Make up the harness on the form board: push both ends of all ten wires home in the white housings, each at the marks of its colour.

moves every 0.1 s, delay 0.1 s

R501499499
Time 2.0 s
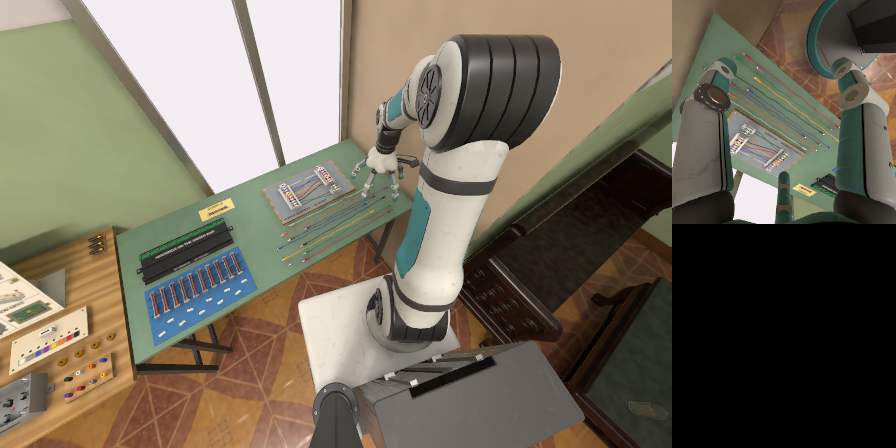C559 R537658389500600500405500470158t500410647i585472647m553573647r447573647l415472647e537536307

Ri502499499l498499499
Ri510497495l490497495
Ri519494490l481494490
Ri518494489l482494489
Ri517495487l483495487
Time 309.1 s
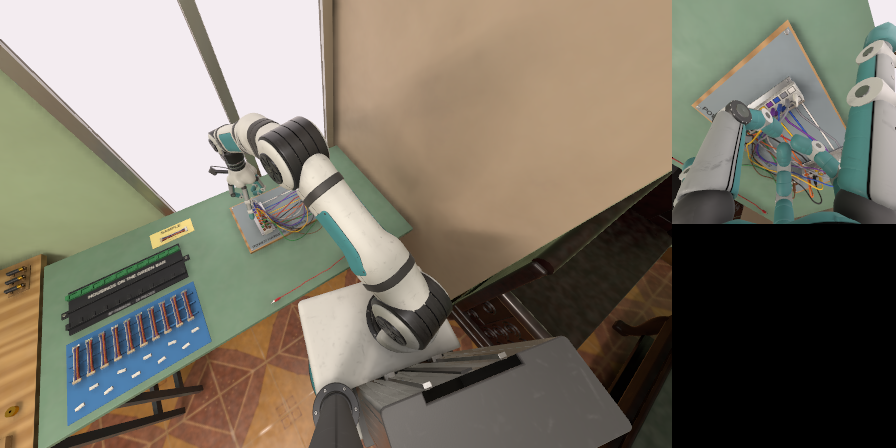C559 R423677391500600500587500550016t500484633i611464631m509513633r490513633l387463629e489564325

R566499483500524500500
R566501483500524500500
R566502483499524499500
R566502483499523499500
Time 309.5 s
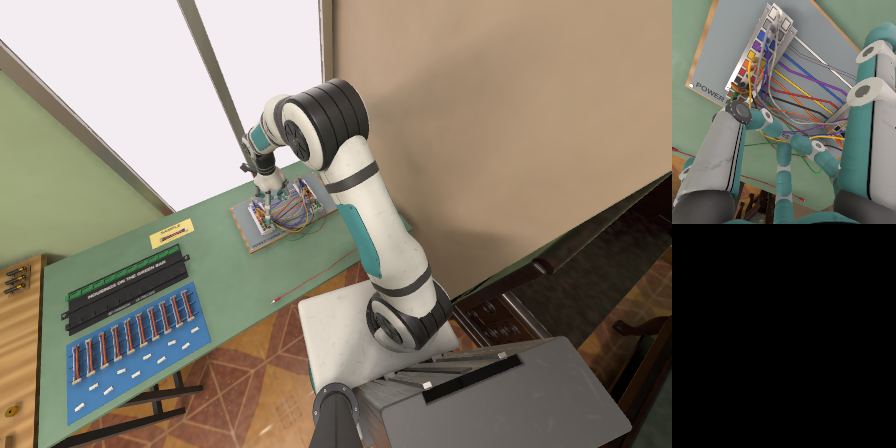C559 R451677384499600501599501516016t500484633i611464631m509513633r490513633l387463629e503550320

R566501483500523499500
R566501483500524499500
R565501483500524499500
R565501483499523500500
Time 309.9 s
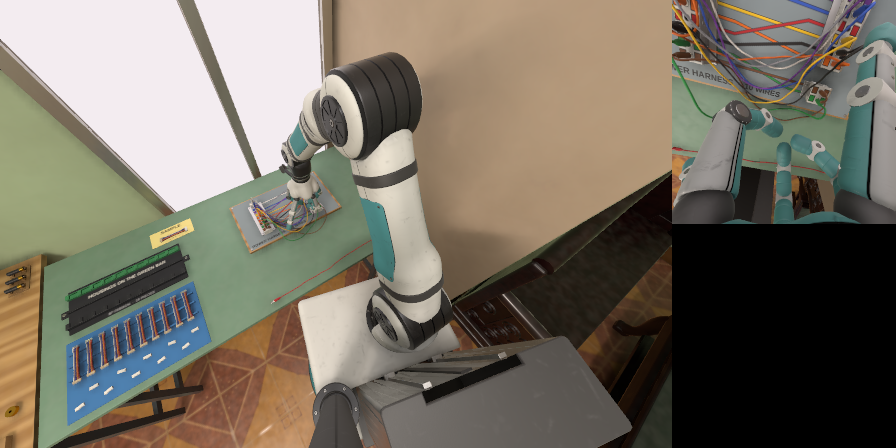C559 R480678377500600500598500479016t500484633i611464631m509513633r490513633l387463629e516541314

R566501483499523500500
R566502483500524499500
R565502483500524499500
R564505484500523499500
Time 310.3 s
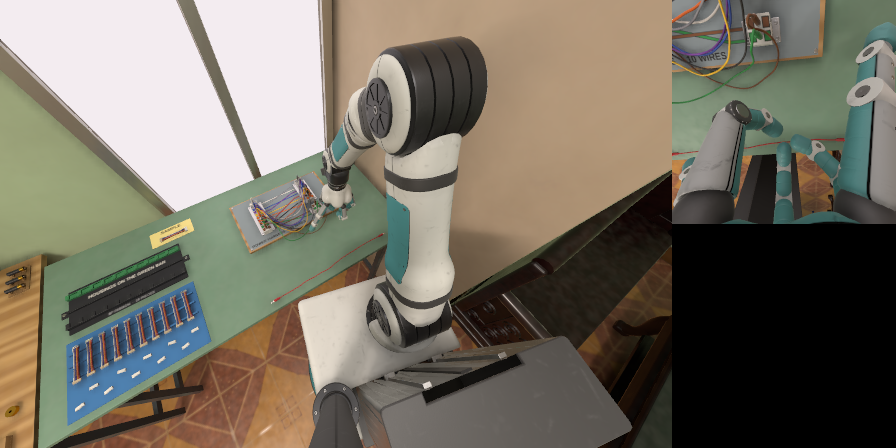C559 R508679370499600500584501446016t500484633i611464631m509513633r490513633l387463629e528536308

R561510485500521499500
R555519486500518499500
R548528488500515499500
R538531491500512499500
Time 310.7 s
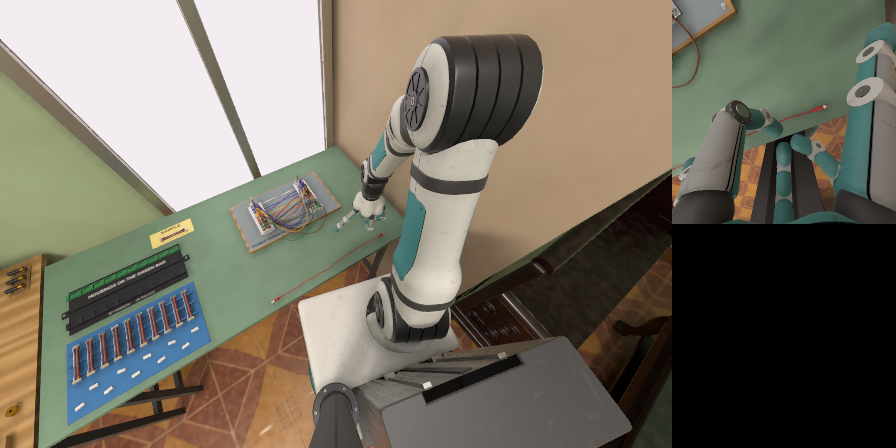C559 R533686364499600500564501423016t500484633i611464631m509513633r490513633l387463629e536537311

R529528494500508499500
R519519496500505499500
R509508498
R502501499
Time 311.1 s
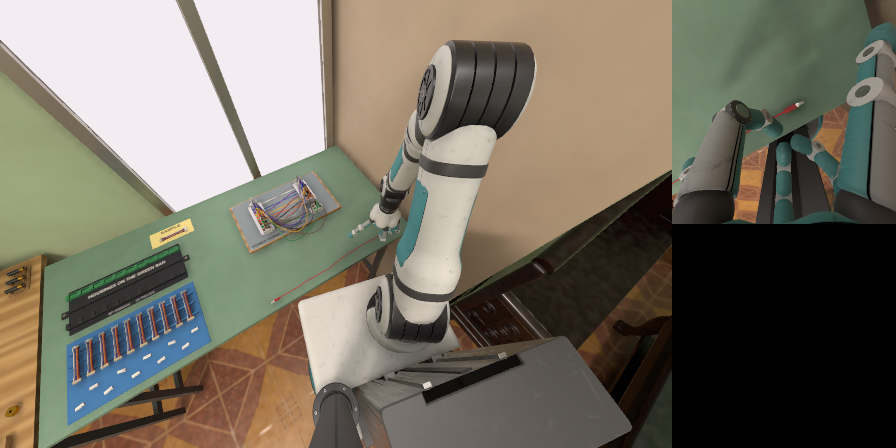C559 R544696361500600500554500416016t500484633i611464631m509513633r490513633l387463629e540541318

hold
hold
hold
R500518501500504500500
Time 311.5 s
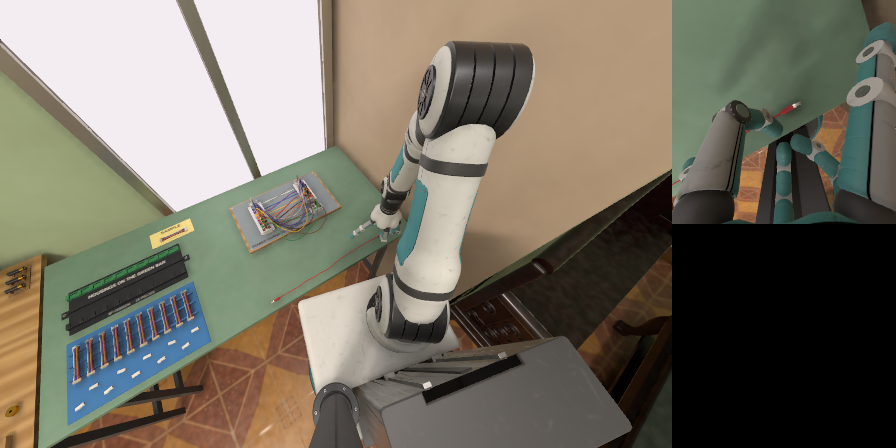C559 R544696361500600500555500416016t500484633i611464631m509513633r490513633l387463629e540541318

R500534503500507500500
R501534503500505500500
R501524501500502500500
R500512499
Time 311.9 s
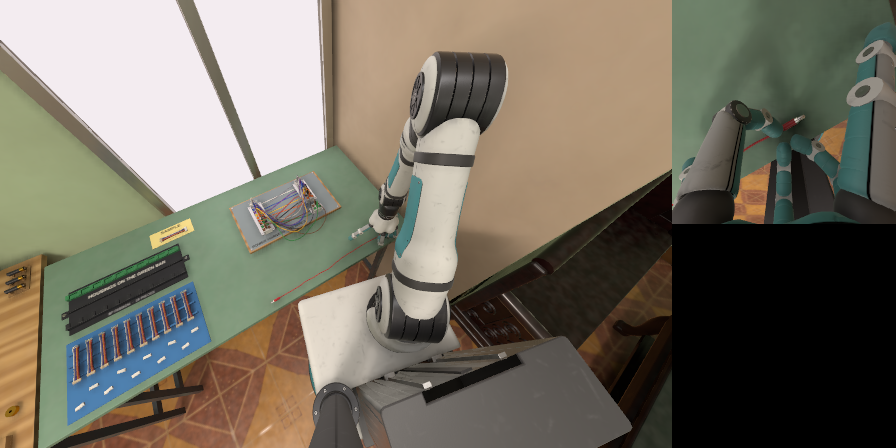C559 R544708362500600500549500413016t500484633i611464631m509513633r490513633l387463629e541550330

R500503499
hold
Rt500501500m499499500r501499500
Rt500504500m497496500r503496500
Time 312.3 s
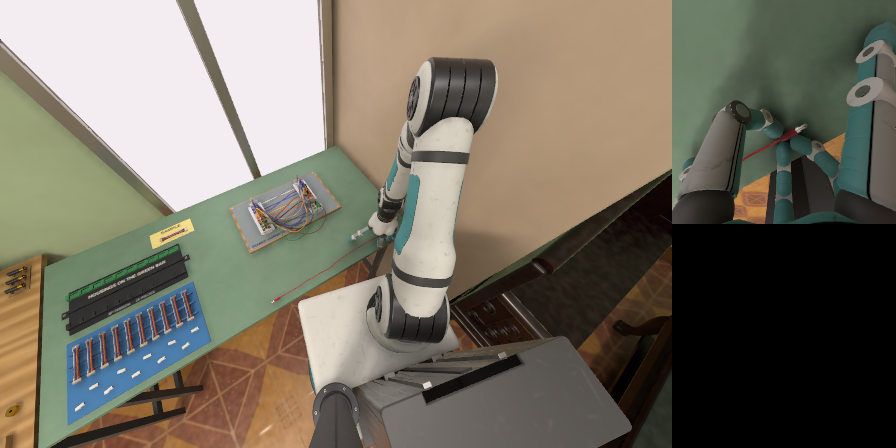C559 R544710363500600500549500413015t500485632i611464631m509512632r491513632l387463629e541551332

hold
Rt500504501r502497501
Rt500504501m497497501r502497501
Rt500499500m500501500r503496500
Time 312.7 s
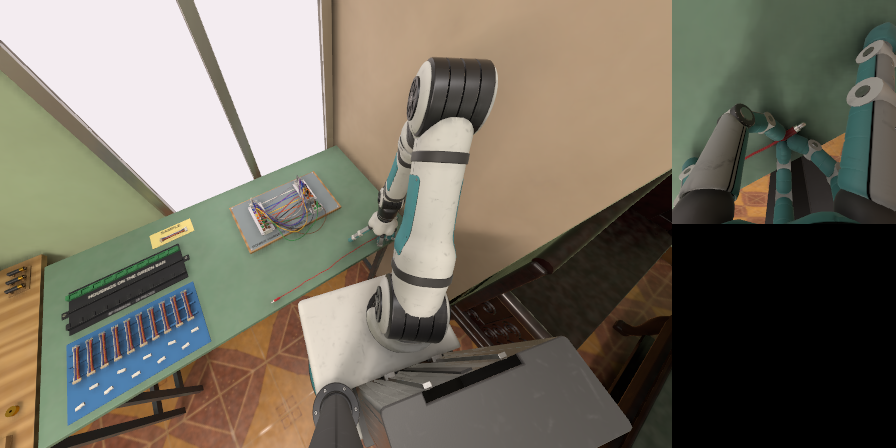C559 R544710363500600500549500413006t500490633i611464631m507509633r493509633l387463629e541550331

Rt500498500r503496500
Rt500502499m499499499r501499499
Rt500506498i500500499m497496498r502498498l503501503
Rt500508496i497501503m495494496r503497496l506502505
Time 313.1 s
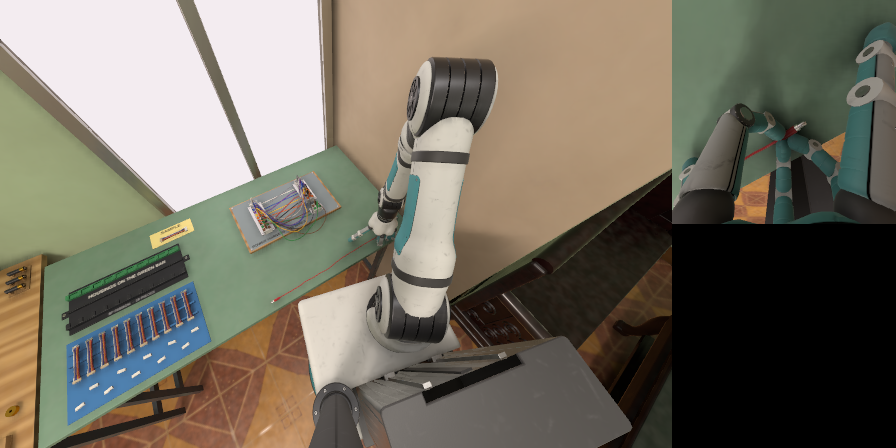C559 R544710363500600500549500413005t500490632i610464631m507509632r494508632l388463629e541550331

Ri494502505l506502505
Rt500503498m497497498r502498498l506502505
Ri497501503l506502505
hold
hold
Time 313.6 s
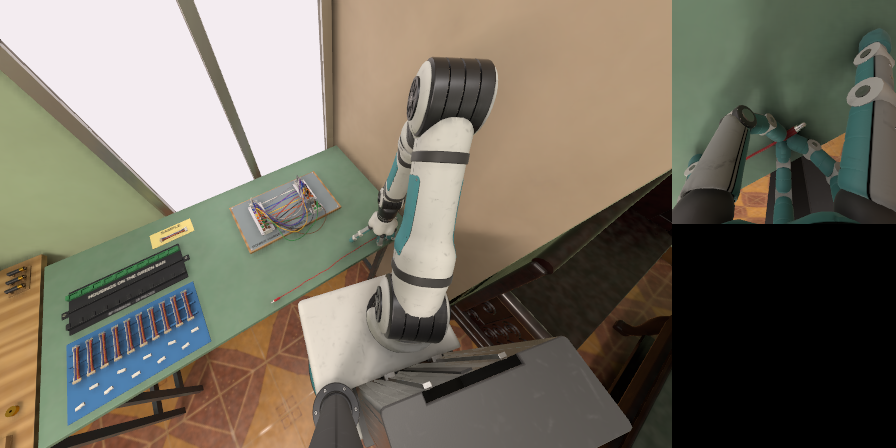C559 R544710363500600500549500413004t500491632i608465634m507509632r494508632l392465634e541550331

R496485500502495501500i499500501l506502504
R491467501504488503500
R486455503505482504500
R481454505505477505500t500504497m497496497l502501502
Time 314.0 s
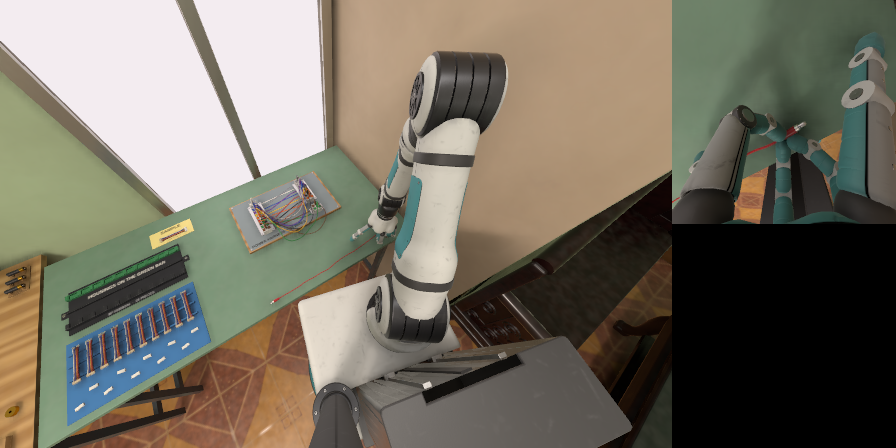C559 R541701363497600504559505419004t500491632i606465636m507509633r494508632l398467638e540542320

R472465508505470506500i499501501r503497497l503501502
R464480511504464507500t500505496i498501502m496495496l505501503
R459490513503462507500i497501502r504496496l505502503
R458496513502461507500t500506496i497501502l505502503
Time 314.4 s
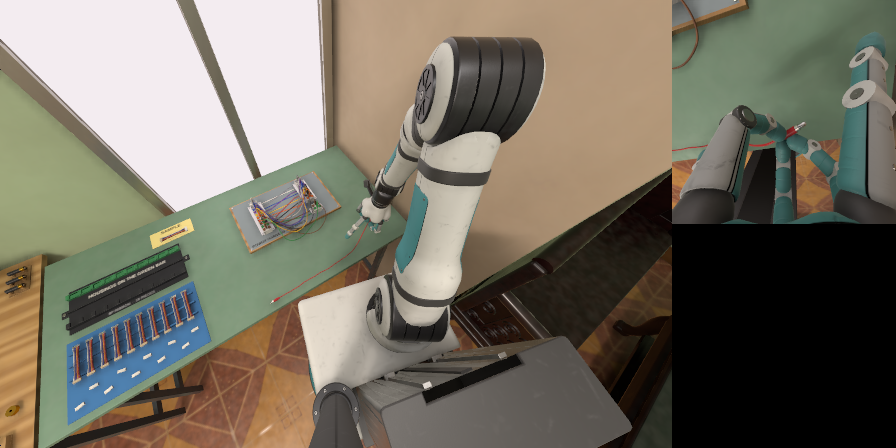C559 R527688368486599507588516455004t500491632i605466637m507509633r494508632l402468640e536538313

R458498513501461507500t500506495i497501502m496494495l505502503
R458498513500462507500i494502504l505502503
R458497513499462507500
R458499513497462507500i495502503l503501502
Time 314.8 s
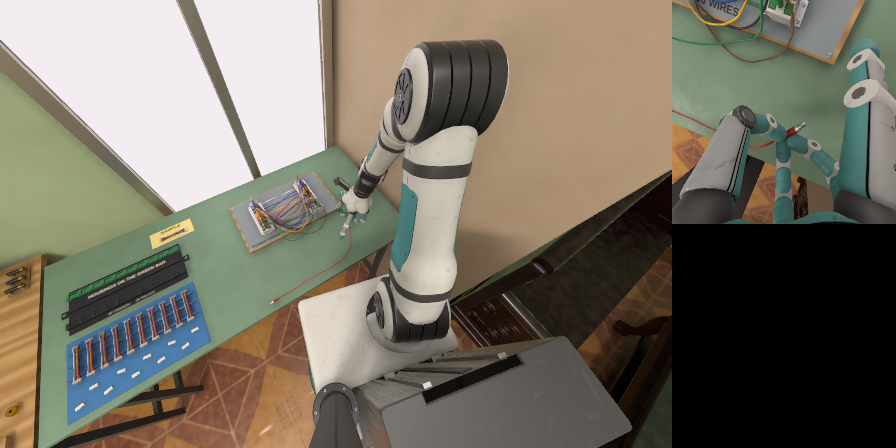C559 R508687373475597496596525511004t500491632i599468640m507509633r494508632l408470644e530542320

R460504514496464506500i496501502
R464510514496469505500
R475521512495481502500i496501502l501500500
R487529510495493499500
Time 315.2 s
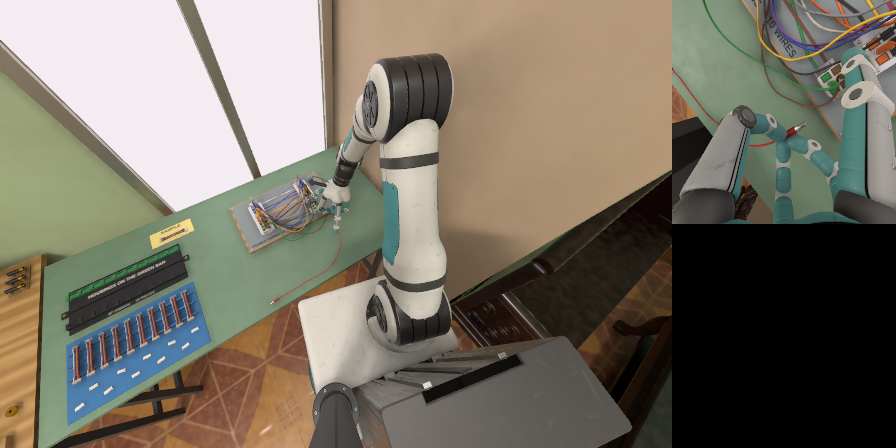C559 R492690378475594477578533553004t500491632i594469643m507509633r494508632l410471645e522553332

R494531509496499498500i496501502l501500500
R497527507497500498500
R499515504
R500504501
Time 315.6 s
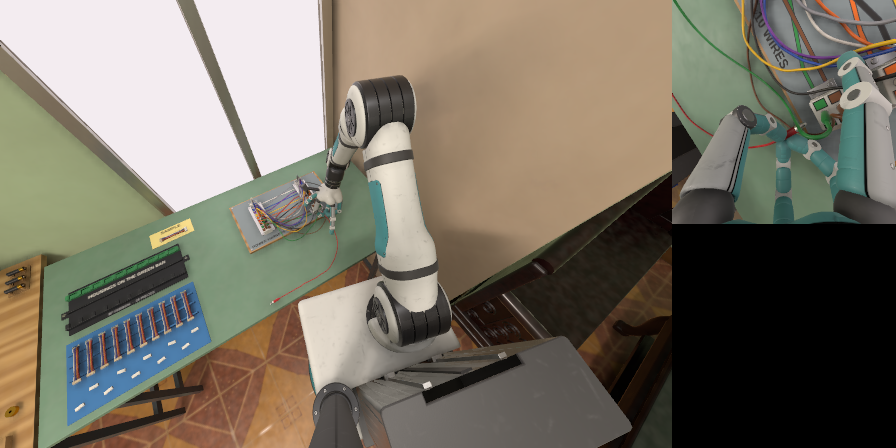C559 R489702381479593470577535554004t500491632i591470644m507509633r494508632l411471645e518563341

hold
hold
hold
R500502504
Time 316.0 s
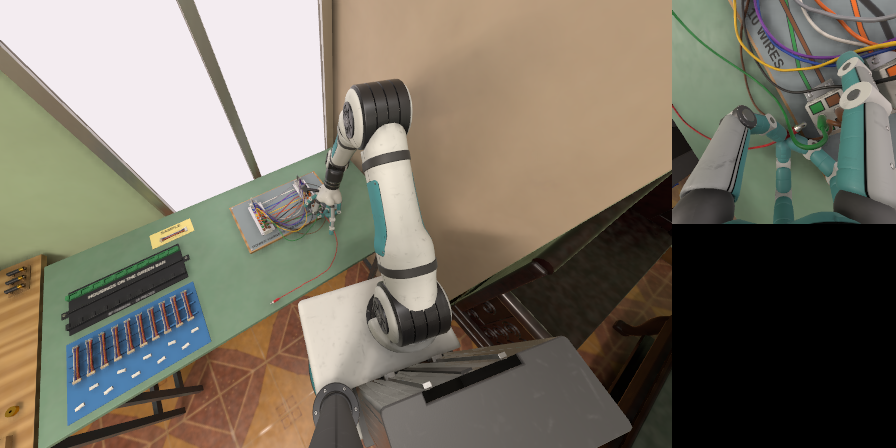C559 R488703382479593471577534554004t500491632i591470644m507509633r494508632l411471645e518563341

R499503507
R498499505
R497493501
R496491501
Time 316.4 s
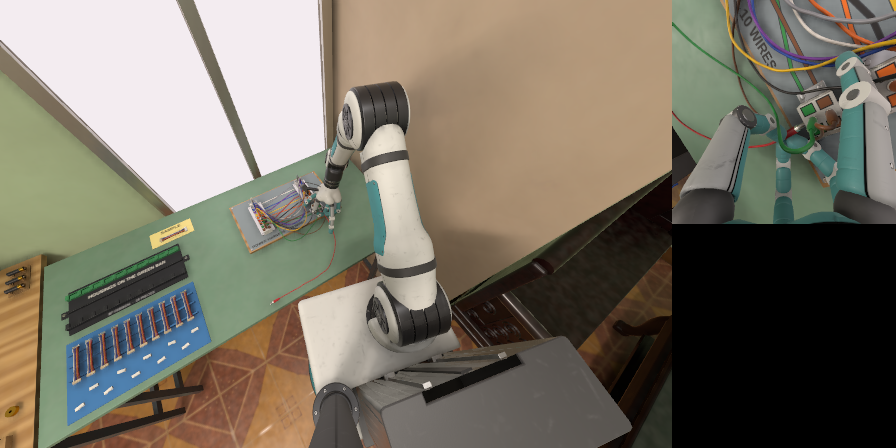C559 R488703384479593471577534554004t500491632i590470645m506510633r493507632l411471645e518564341

R497491503
R498492504
R499492505
R498492507
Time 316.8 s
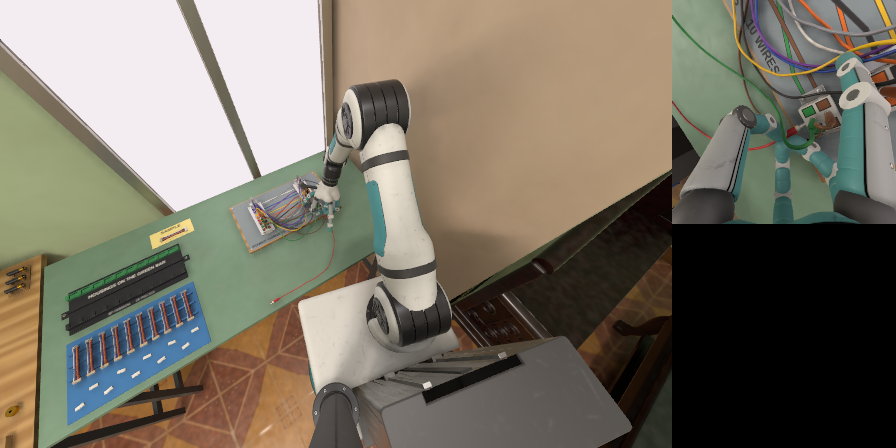C559 R486700384479593470577534554005t500491632i590470645m505511634r493507632l411471645e518563341

R498493507
R498494507
R499495505t500506496i499501500m497495496
R500496505t500505497m497497498r504498498
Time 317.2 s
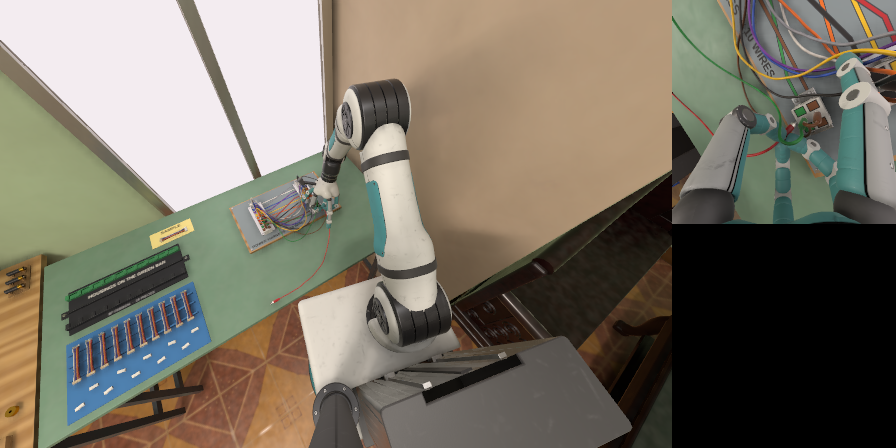C559 R486698387479593471577534554003t500491632i590470645m506507632r493507632l411471645e518563340

R500497505
R500497505m497497497r504497497
R499498505
R499499504
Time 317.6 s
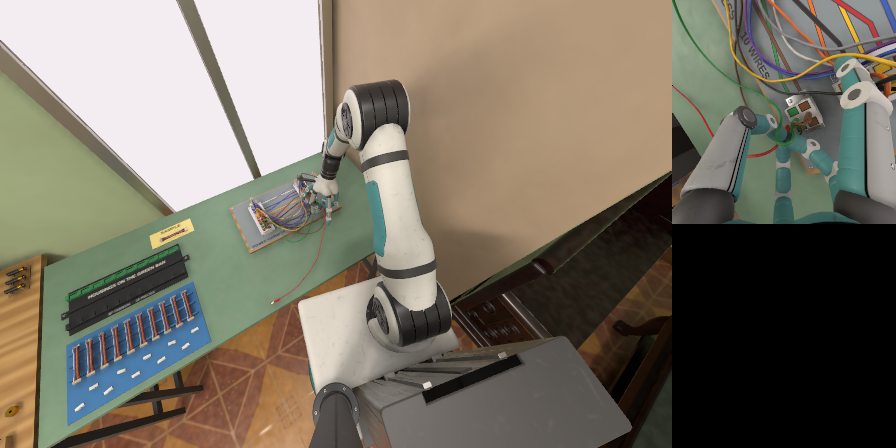C559 R485697389479593471577534554003t500491633i588471645m506507633r493508632l411471645e518564341

R500497503t500504497m497498497r503497497
R504486495502501498500t500503498i503499499r503497498l498499499
R508474487504501497500t500504497m497497497
R511466482505500496500i501500500r504496497l499500500
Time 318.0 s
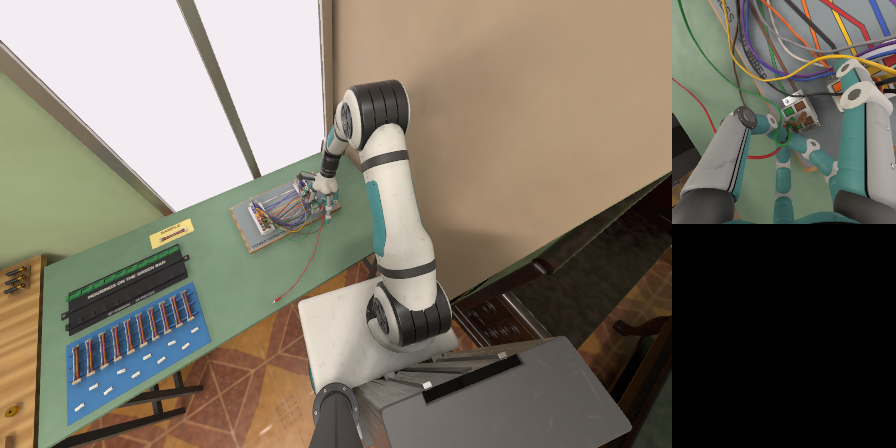C559 R486693388481594473578532554003t500491633i590471645m506507633r493508632l410471645e518558336

R510464483505500495500
R502464496508500493500t500505496m496496496r504496496l501500500
R492467511509500491500i499501500m497497497r504496497
R482480526508500492500l501500500
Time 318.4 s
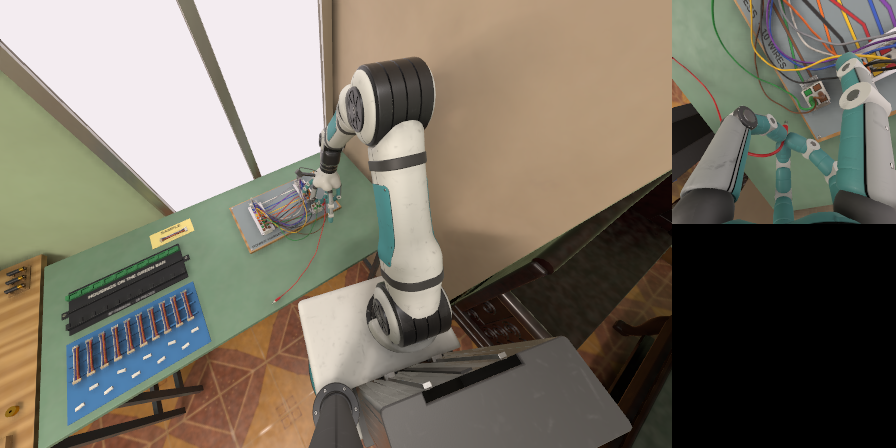C559 R488678386489598483580519556003t500491633i590471645m506507633r493508633l410471645e519547325

R476493537506500494500
R474499542504500495500
R474500542504500496500
R474503539504500496500m496496496r504496496
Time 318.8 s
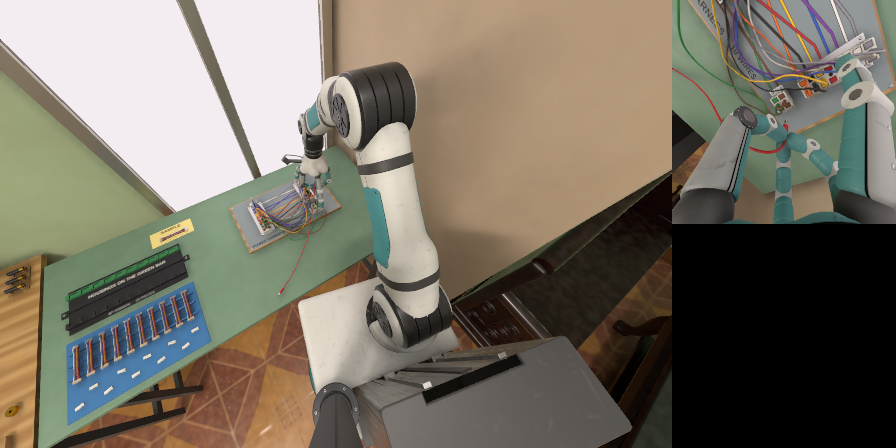C559 R477675402498600491582506557003t500491633i589471645m506507633r494508633l411471645e511556332

R477508535503500496500t500506496r504495496
R485522523500500495500t500506495m496495495
R495534509496500495500t500507495m495495495r505495495
R496533499496500497500
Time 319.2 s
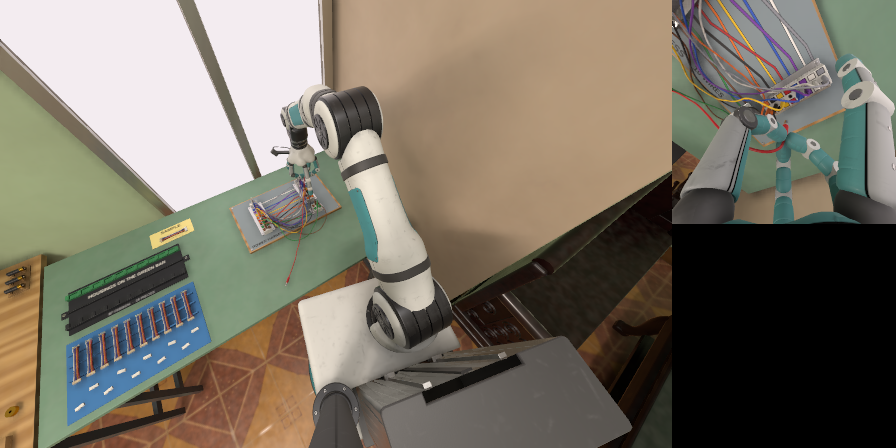C559 R469682415506599492582500557003t500492633i589471645m506507633r494508633l411471645e504571341

R494525495498500499500
R496513495r505494495
hold
hold
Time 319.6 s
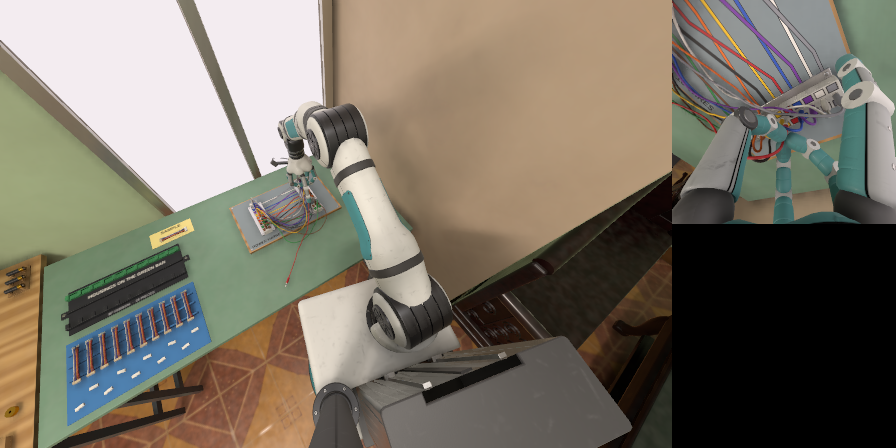C559 R467691413508599489582500557002t500492633i589471645m506507633r494508633l411471645e502575343

hold
R499503503
R498506505
R499507504
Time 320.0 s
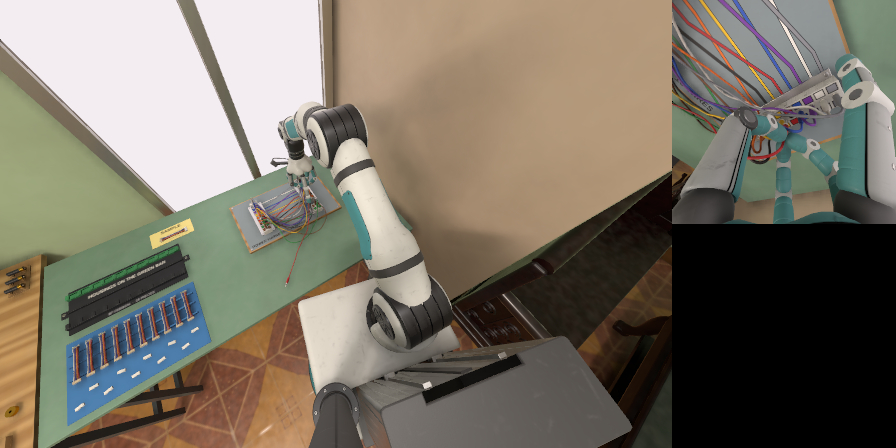C559 R466692415508599489582500557002t500492633i589471645m506507633r494508633l411471645e501578344

R501505501
R502504499
R503504499
hold
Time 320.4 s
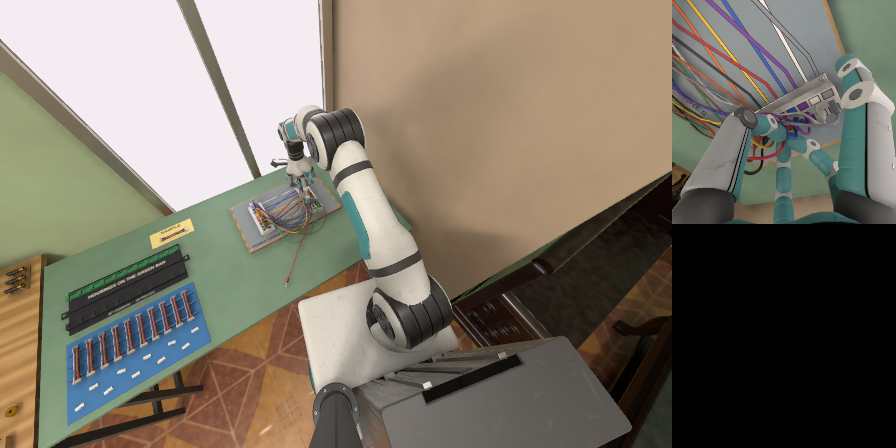C559 R466694415508599489582500557002t500492633i589471645m506508633r494508633l411471645e501579345

hold
hold
R502503498
R502505498t500512490i503499499m493490490r508490491l497499499
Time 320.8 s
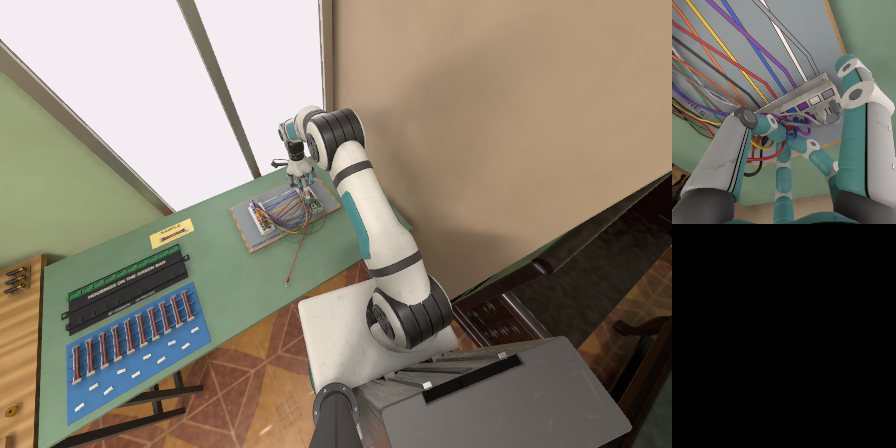C559 R466695416508599489582500557002t500492633i589471645m506508633r494508633l411471645e501579345

R502507498t500517483m489485484r511486485
R502509498t500519481i501499500m488484482r512484483l499500500
R502510498i498500501l502501501
R502511497
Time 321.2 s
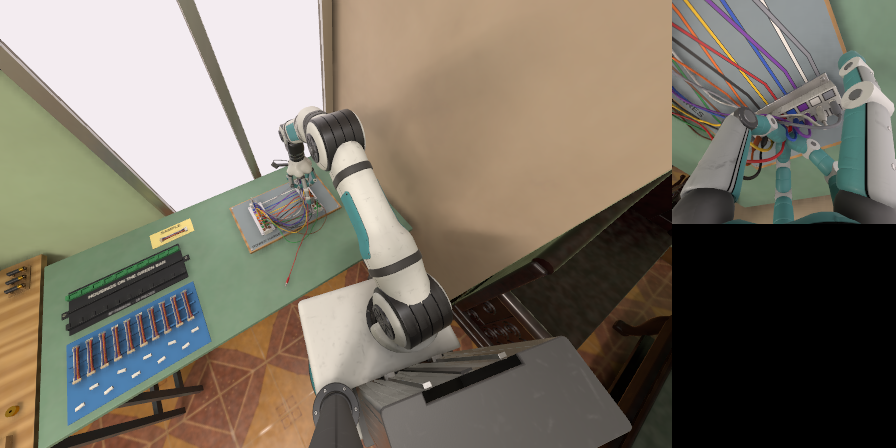C559 R466696416508599489582500557003t500492632i592470644m506508633r493508633l408470644e501580345

R503513497
R503512497
hold
hold
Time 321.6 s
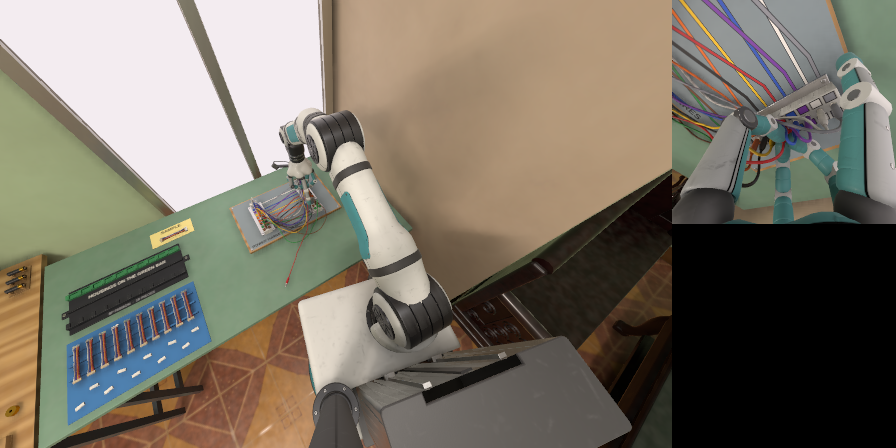C559 R466697416507599490582500557003t500492632i590471645m506508633r493507633l410471645e501580346

R503510497t500517484i501500499m489486485r512486485l499500499
R503508497t500508492i510497494m494493492r507493492l490497494
R503506497t500496498i519494488m501502498r500502498l484495490
R503504497t500492501m503505500r498506500l482494488
R502502497t500492502i512496491m504506501r497507502l486495490
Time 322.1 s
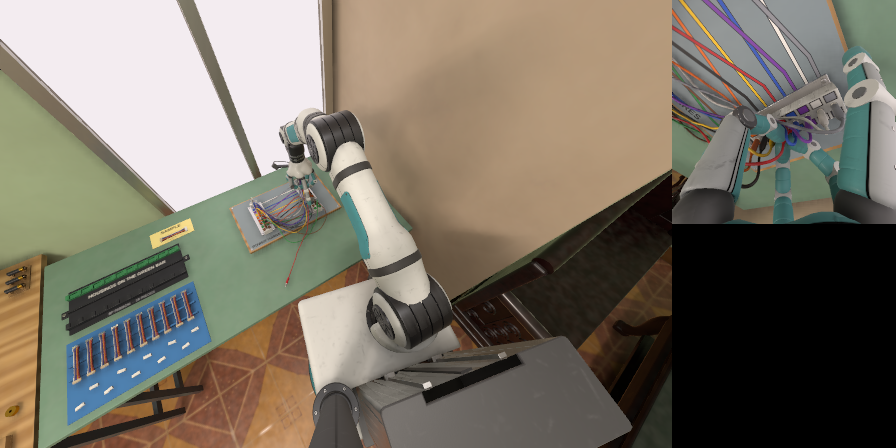C559 R467697415508599489582500557004t500490630i604466637m507508631r493508630l398467638e501580346

Rt500493503i507498494m503506502
Rm501502501r499502501
Rt500497501l499500499
R501498499t500499501r500499500
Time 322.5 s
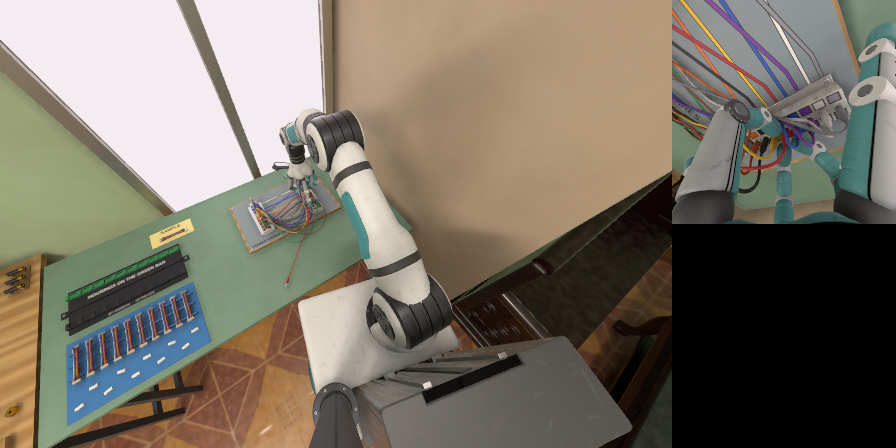C559 R467698415508599489582500557018t500482633i612464630m510514633r490514633l389464631e501580345

R502485499502500501500
R502468499505500503500l498499498
R501455495507498505500t500502499
R501451490507494506500
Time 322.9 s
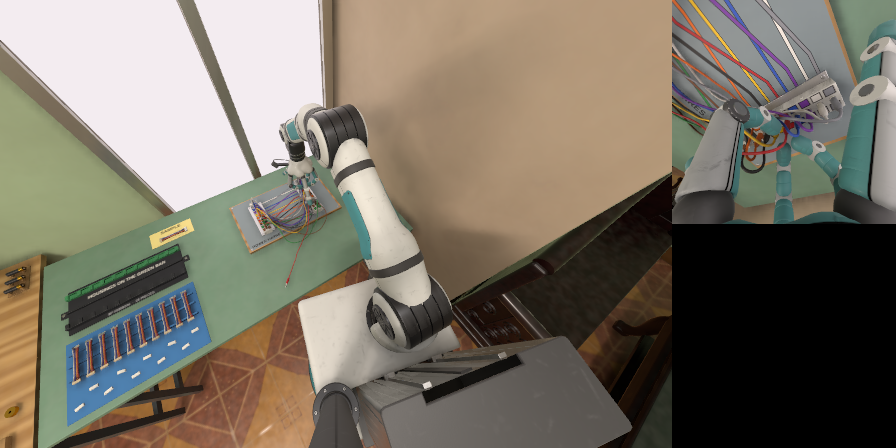C559 R467689414505600494582500558018t500481634i613464629m510514633r490513633l388464630e504569340

R499464475505483504500t500502499l499500499
R497484457502471502500
R496497447500464501500
R496500446499462500500
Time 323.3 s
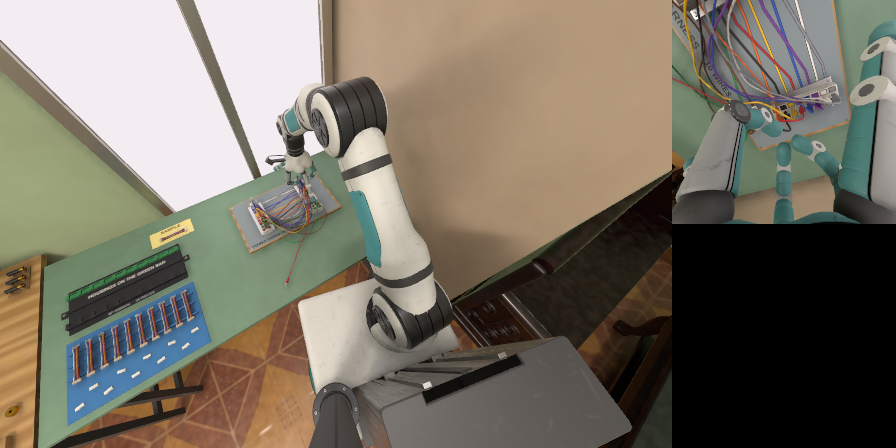C559 R465677401500600501559500580017t500484633i613464629m510513633r490513633l388464630e507554327

R496502446499462500500
R496502446500463500500l498499498
R496501446500463500500
R496501446499463500500
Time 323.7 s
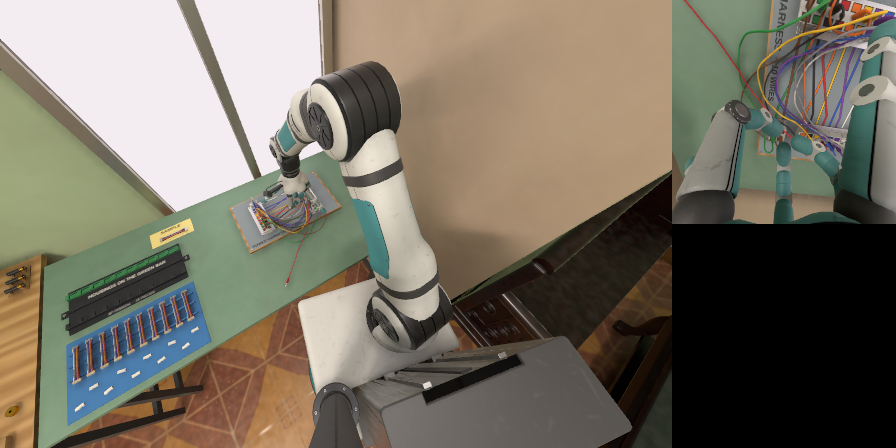C559 R463678378500600501506499600017t500484633i613464629m510513633r490513633l388464630e507545315

R497502446499463500500
R497501446499462500500
R496501446499462500500
R496502446499463500500
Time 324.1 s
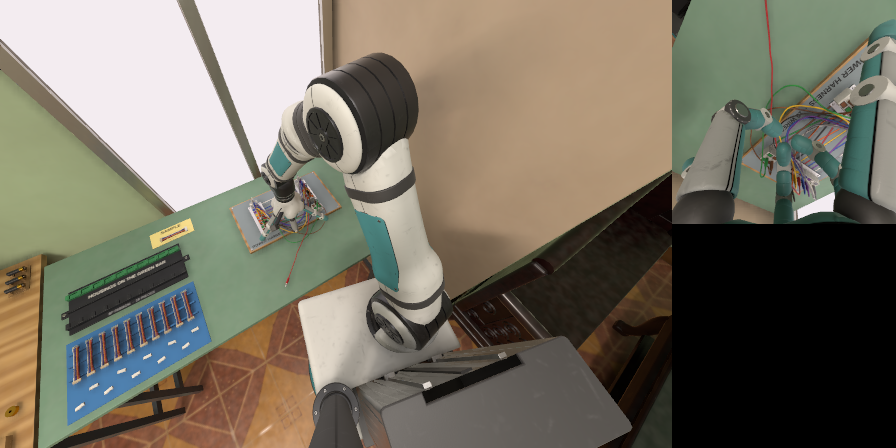C559 R461679351500600500445500583017t500484633i613464629m510513633r490513633l387463629e508539304

R496505446499463500500
R496509446500464500500
R497520451500468500500
R498531459499474500500
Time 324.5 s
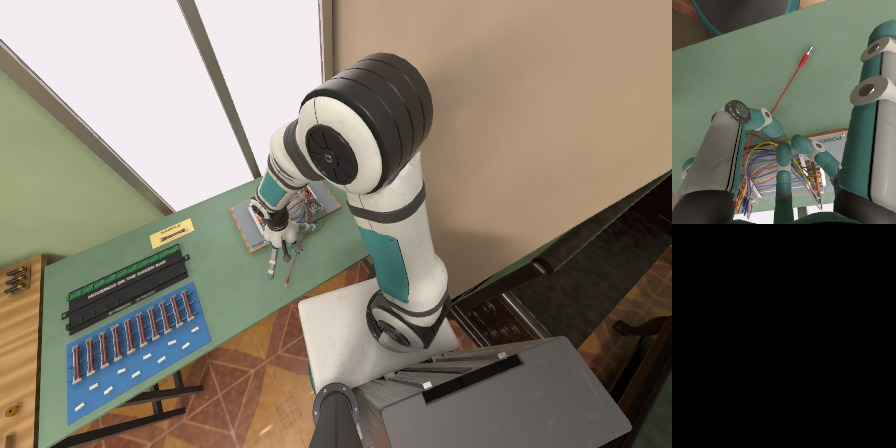C559 R459683331500600501412500548017t500484633i613464629m510513633r490513633l387463629e506537296

R498533469499481501500
R499528478499487501500
R500516488
R501505495500498500500
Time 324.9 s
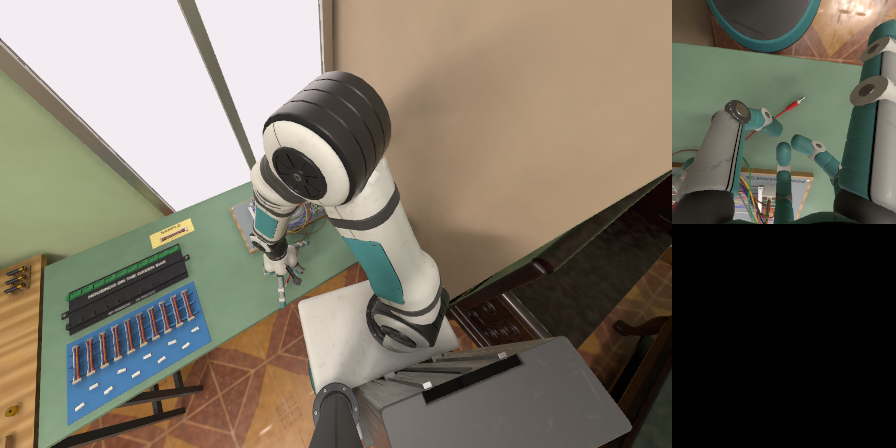C559 R459696319500600500403500524017t500484633i613464629m510513633r490513633l387463629e498542297

hold
hold
R500517500
R500534499
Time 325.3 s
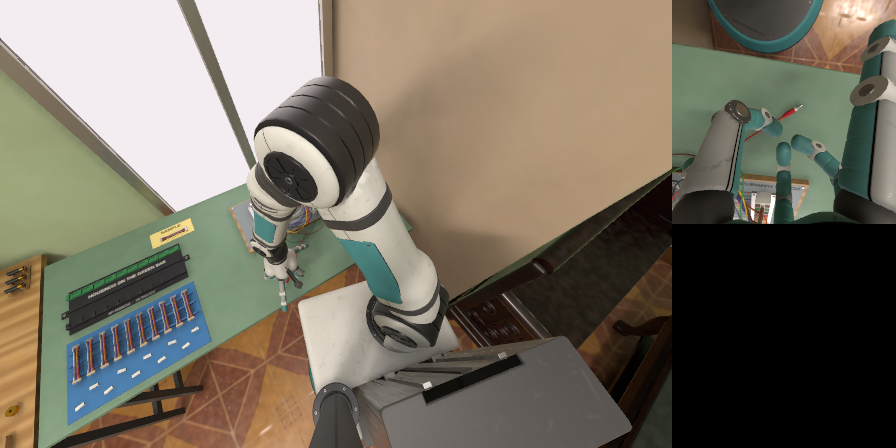C559 R458697318500600500403500523017t500484633i613464629m510513633r490513633l387463629e495544298

R500534499
R500524500
R501512500
hold
